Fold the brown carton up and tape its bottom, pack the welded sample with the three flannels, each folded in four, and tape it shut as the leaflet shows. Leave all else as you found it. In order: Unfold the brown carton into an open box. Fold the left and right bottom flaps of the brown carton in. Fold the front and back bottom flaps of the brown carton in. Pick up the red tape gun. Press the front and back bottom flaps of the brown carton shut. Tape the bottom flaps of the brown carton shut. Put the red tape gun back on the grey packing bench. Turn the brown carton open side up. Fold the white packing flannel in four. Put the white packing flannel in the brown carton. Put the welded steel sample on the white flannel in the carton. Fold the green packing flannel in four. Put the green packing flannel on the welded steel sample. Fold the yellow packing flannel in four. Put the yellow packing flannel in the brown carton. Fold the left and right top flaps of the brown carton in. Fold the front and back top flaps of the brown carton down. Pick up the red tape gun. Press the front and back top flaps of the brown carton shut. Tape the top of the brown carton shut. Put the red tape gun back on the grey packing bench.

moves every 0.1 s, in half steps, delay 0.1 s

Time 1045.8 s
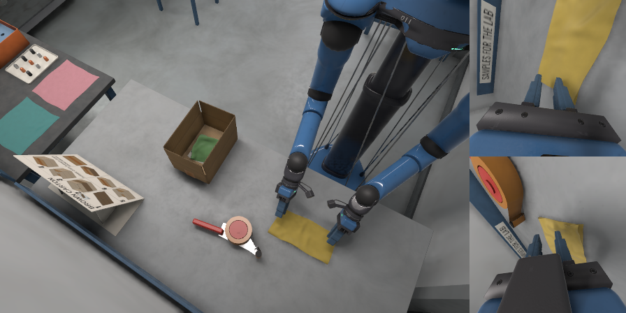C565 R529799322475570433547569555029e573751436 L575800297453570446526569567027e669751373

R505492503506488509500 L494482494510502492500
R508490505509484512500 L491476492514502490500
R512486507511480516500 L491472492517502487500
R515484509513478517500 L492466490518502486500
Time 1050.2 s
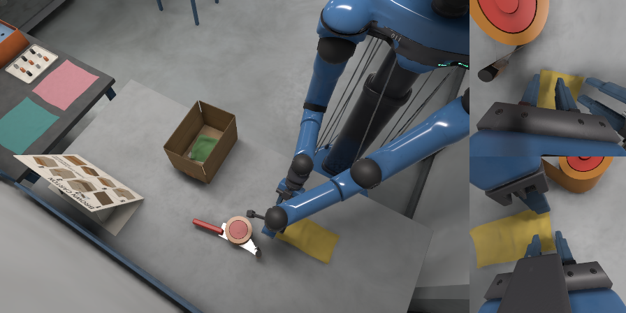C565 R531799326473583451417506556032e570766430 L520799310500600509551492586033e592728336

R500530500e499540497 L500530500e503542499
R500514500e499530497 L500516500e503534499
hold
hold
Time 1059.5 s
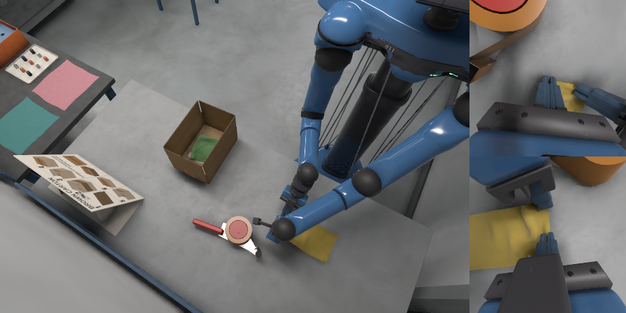C565 R535807323467583455415495553003e568775427 L524807309492597521551485585003e597741334

R528468485506498509500 L528472485509502515500
R529468483505498508500 L526472485512504515500
R529470483505498508500 L526474485512504515500
R528470485506500509500 L527474484509504515500
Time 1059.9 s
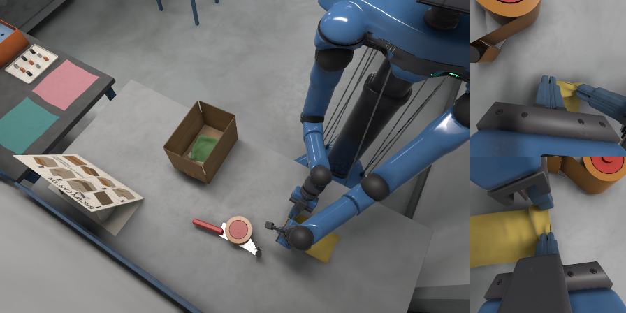C565 R540800320462582458415487551003e567775421 L529801306483594528554485583003e606749333

R528468485506500509500 L528474485509504515500
R531470484506498509500 L528474485511502516500
R531470484506500509500 L528476485513502517500
R531470484506500509500 L528474485511504516500
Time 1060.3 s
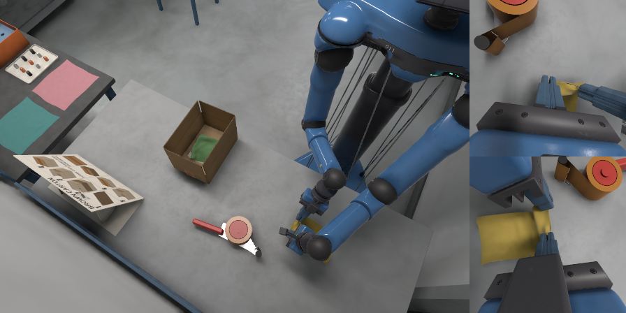C565 R548793316456581462416478550003e568775414 L536794302471588537558486580003e614754331

R530472486506500509500 L529474483511504516500
R527474486505500508500 L526478485509504515500
R523478489503500507500 L522482488509504512500
R517484492503500507500 L517486492508502510500
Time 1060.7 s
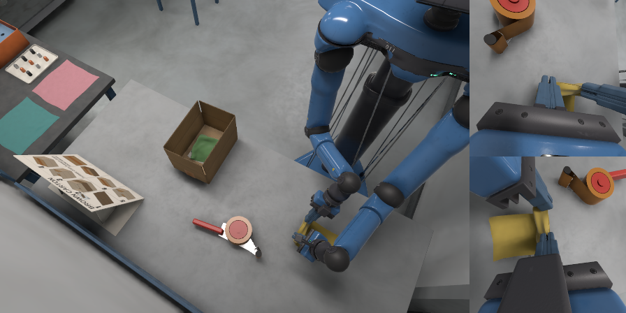C565 R554787313451580465418470549003e570774406 L542789299462581545562487577003e620756328

R510488495 L510490495505500508500
R507492497502500501500 L504494498
L501498498
hold
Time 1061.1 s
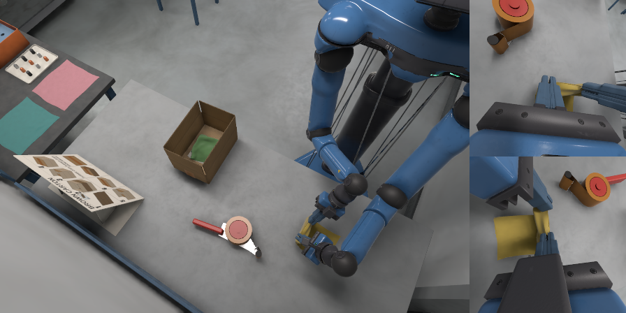C565 R556784312448579467419467548003e572773402 L544787298458578547563487577003e623757327

hold
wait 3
R500502500e499490506 L500502500e502490501
Re498482511 Le502480501
Re497476512 Le503476502
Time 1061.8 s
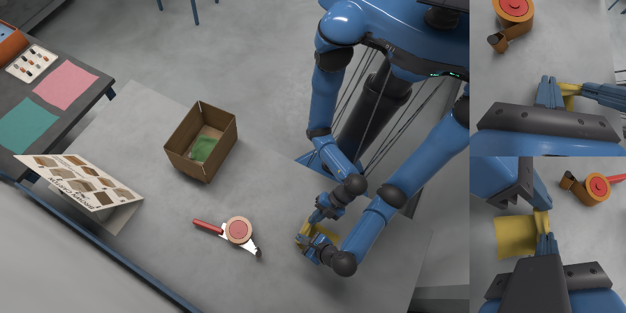C565 R556785312449579467419467548003e572772402 L544787298458578547563487577003e623756327

Re497474512 Le503474502
Re498468515 Le503468502
Re498466515 Le503464502
Re498464515 Le502462501
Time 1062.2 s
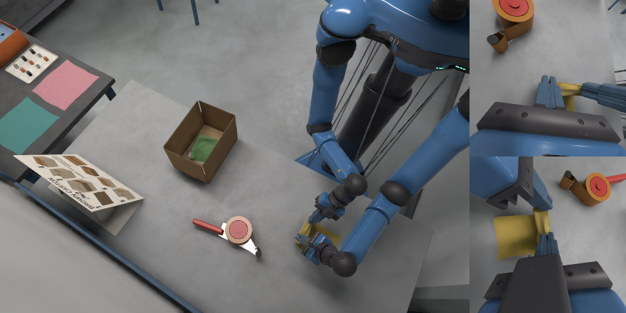C565 R556785312448579467419467548003e571766405 L544788298458578547563487577003e623750328

Re497464512 Le502462501
Re498464511 Le500464500
Re498468511 L500498500e500466500
R501498503e499472509 Le498470499
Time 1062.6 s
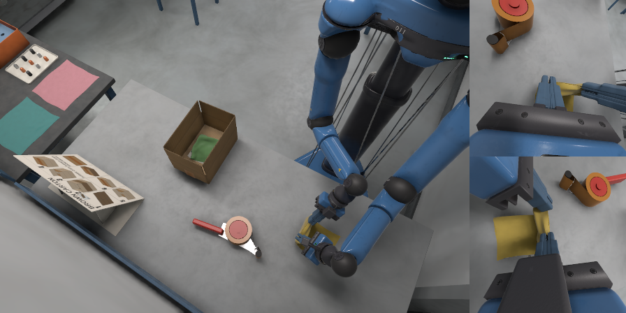C565 R556785312448579467419467549003e571757407 L544788298458578547563487577003e623741328

Re499476506 Le498474499
hold
R500498500e499490502 L500498500e498488499
hold
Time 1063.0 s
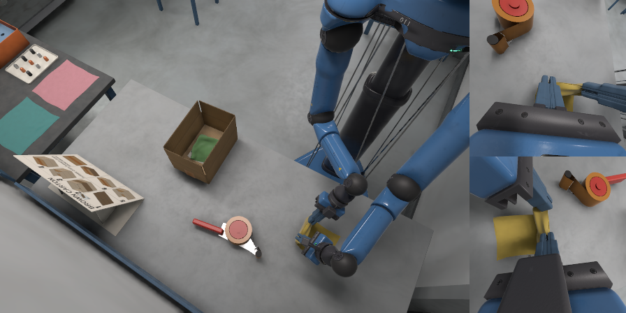C565 R556785312448579467419467548003e570752409 L544787298458578547563487577003e623736328

hold
hold
hold
hold
hold
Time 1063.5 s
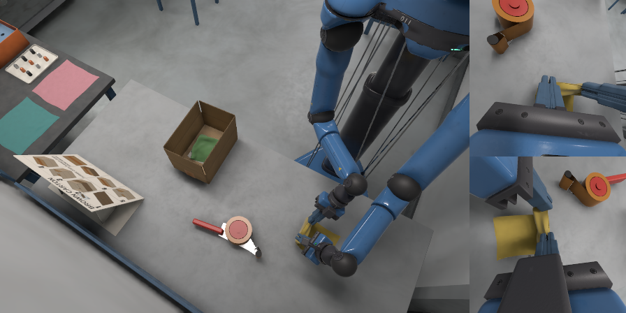C565 R556785312449579467419468548003e570752409 L544787298458578547563487577003e623735328

R506498499501500503500 L504498498501502503500
R511498497 L508498495504502505500
R516498493501500506500 L514498492505502508500
R520500491502500508500 L518500490506502509500
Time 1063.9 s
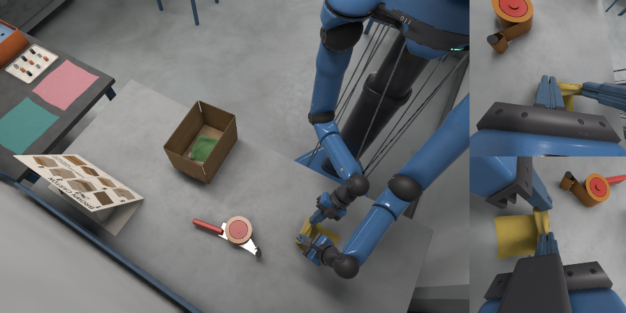C565 R557785311448578467419466548003e571751408 L545787297458576549564487576003e624735327

R522508490505498508500 L521508489506502509500
R523514489506498506500 L519514488506502509500
R522518490503500507500 L519518488506502506500
R521522492503498507500 L519518488504502505500
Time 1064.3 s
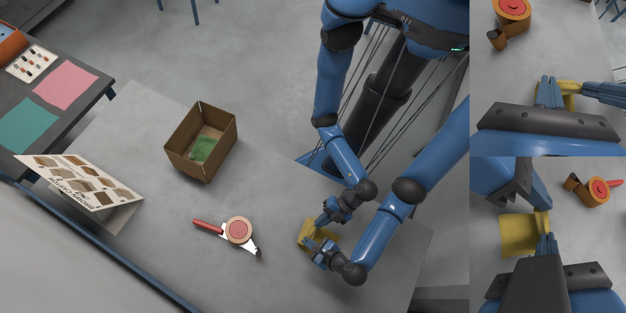C565 R562787309443576469421460547003e573751404 L550789295453570554566487574003e626735325

R520522491504498505500 L519518488504500505500
R520522491502498504500 L518520490504500505500
R522522490502498504500 L519520488504502505500
R522522490 L519520488504502505500
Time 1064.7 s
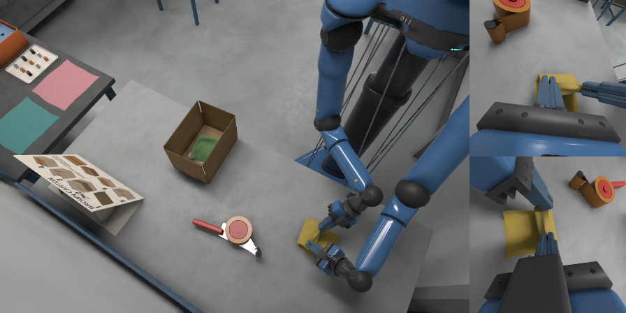C565 R566791307440574469422456545003e575750400 L553793293451567556567487573003e628734322

R521522489502498501500 L518520490502500504500
R520524491502498504500 L518522490502500504500
R521524492 L518522490
R522522490502500501500 L519520488502500504500
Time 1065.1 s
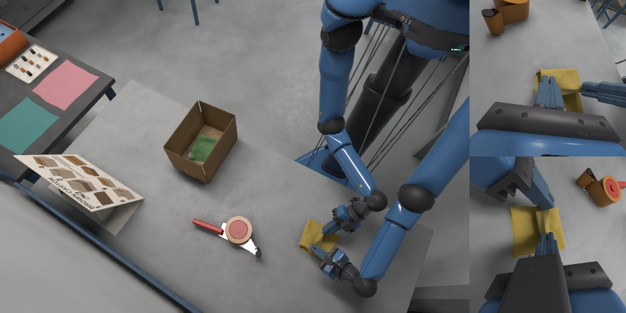C565 R571798304438573470423453543003e578748396 L558799290449563559568487572003e628731318

R522520490503500502500 L521518489502500504500
R523518489 L522516488502500504500
R522516490502500501500 L520514487502498504500
R520512491 L516508489502498504500
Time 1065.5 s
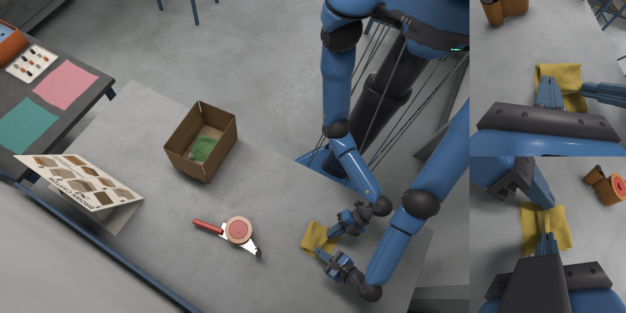C565 R576802302437572471424451542003e581746391 L563803288447560560568487572003e628727313

R514508492 L513504494
R510506495500500500500 L510504495
hold
hold
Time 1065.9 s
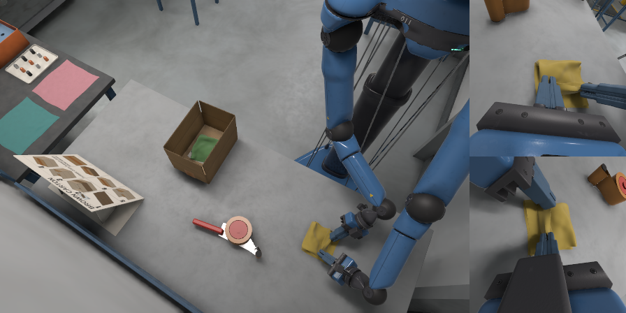C565 R579804300437572471424450542003e583744388 L566804286446559560568488573003e628724309

hold
R507500497 L504500498498496503500
R513500494 L510500495495494504500
R516500493 L516502493495492504500
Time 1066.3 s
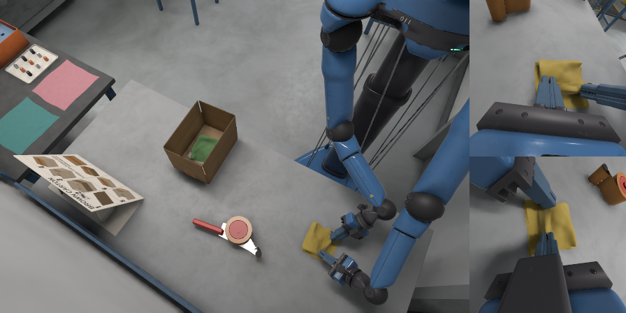C565 R580804299437572471424450542003e584744387 L566805286445559558566489574003e630726310

R515502495500500500515 L515500495498492503500
R509500496 L508500498499496502500
R504498498
hold
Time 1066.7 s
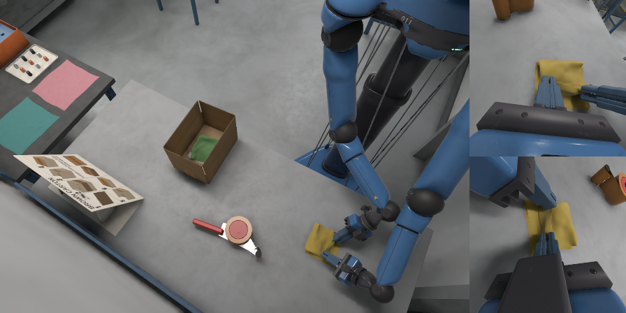C565 R582805298437572471424450542006e585743385 L569805285441559555564492577003e635732316

hold
hold
hold
R504496500498500496500
R508492498495500492500
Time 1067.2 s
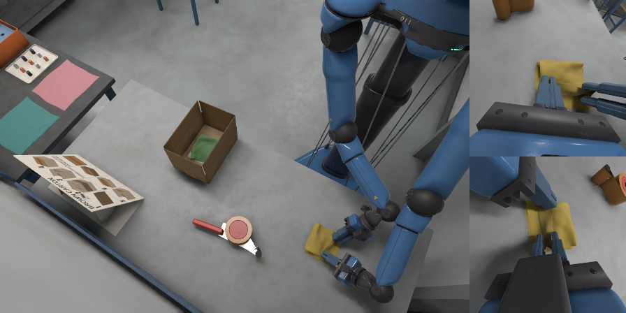C565 R582805298437572471424450542018e586743385 L569805285442560555564492577003e635732316

R514488497492500486500
R518484497489500479500
R513472498488500478500
R506460499487498475500
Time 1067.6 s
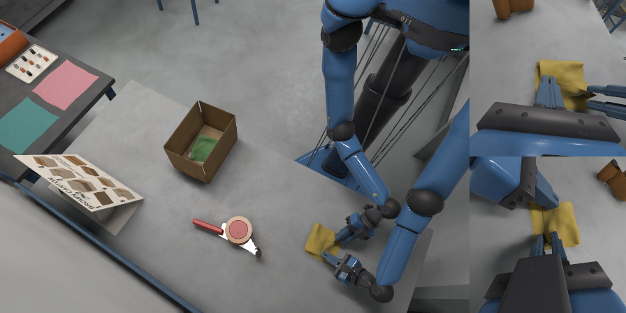C565 R585802298445576467419461545018e584745388 L569805285442560555564492577003e635732316

R488466504492498471500
R470480507497498470497
R459492505502496471500
R456500506505494470496
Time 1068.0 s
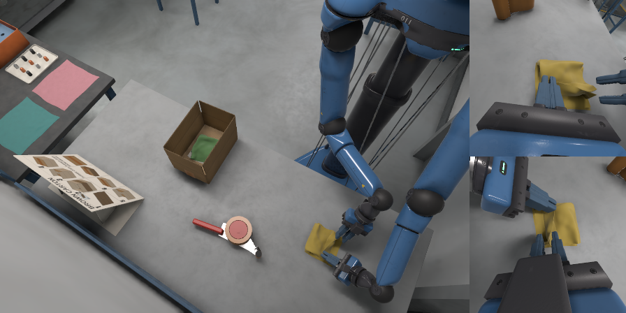C565 R583795298462584461413482546018e577748396 L569805285441559555564492577003e635732316

R455502508503494469500
R455500508503496469500
R457500509505496470500
R458502507505494470497
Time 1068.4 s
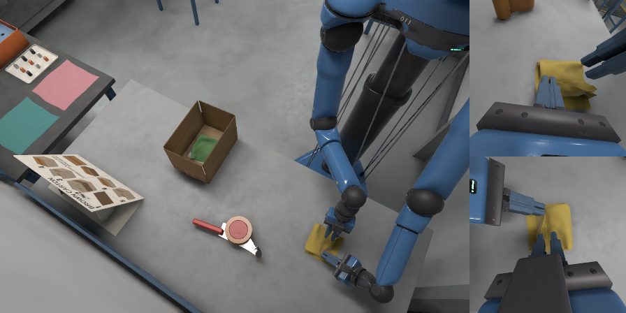C565 R573795300485592463409502542014e571750401 L569805285442560555564492577003e635732316

R458504502506494468500
R460506496506496468500
R463508491503496469500
R467512489503494469500
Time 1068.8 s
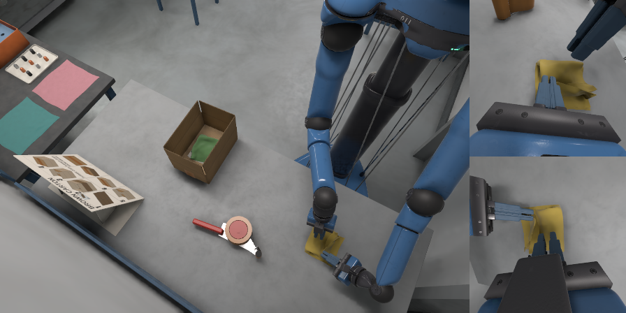C565 R564796300510594466411523538011e565750399 L569805285442560555564492577003e635732316

R468512487505494470500
R467512484505496470497
R471512487503496472500
R474508489503496476500
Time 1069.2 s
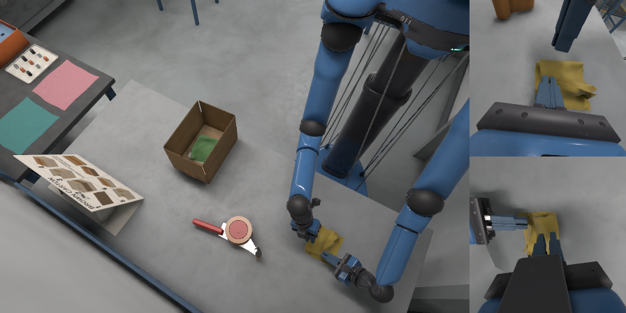C565 R556799297533589470417543536011e559747392 L569805285442560555564492577003e635732316

R479506492503498483500
R487504494502498489500
hold
hold
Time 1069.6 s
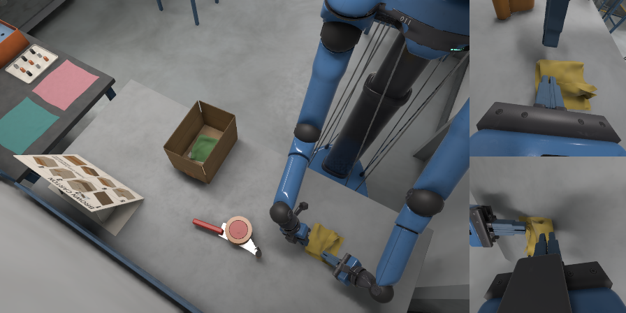C565 R552801295547584472423554535007e553744386 L569805285442560555564492577003e635732316

R499500502500500500500
hold
R500500500
hold
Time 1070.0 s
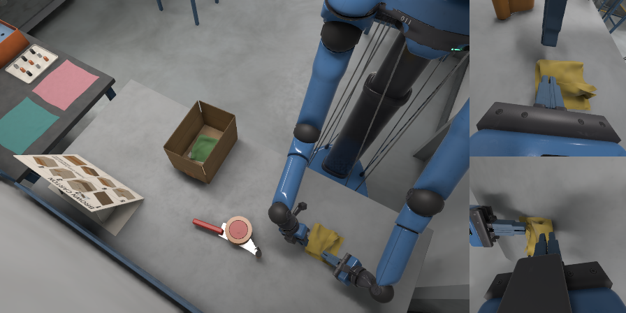C565 R551801295547584472424554535007e553744385 L569805285442560555564492577003e635732316

hold
R506504499500500500504
R510510495500500500493
R512516491
R514520490
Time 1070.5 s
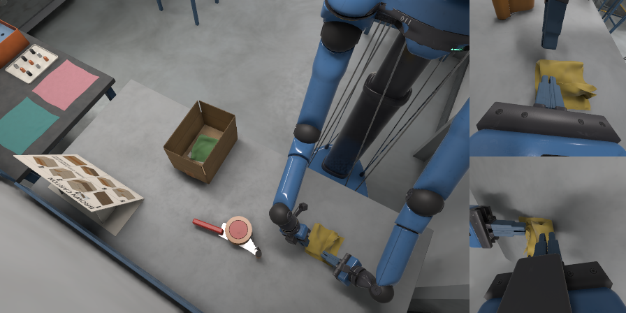C565 R553802294547584473424554535007e553743385 L569805285442560555564492577003e635732316

R515522491
R515522491
R510520495
R504516498
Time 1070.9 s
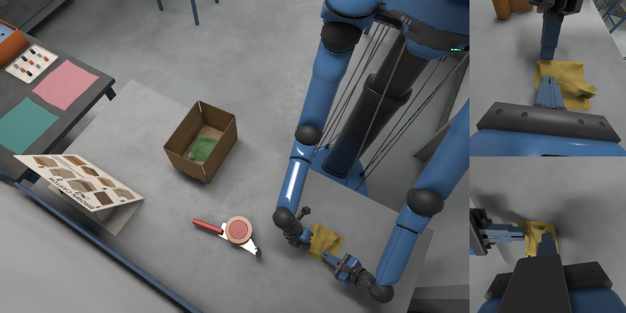C565 R556807292547584473424554535000e554742383 L569805285442560555564492577003e635732316

R501508498
hold
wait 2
R502500501
R503502499
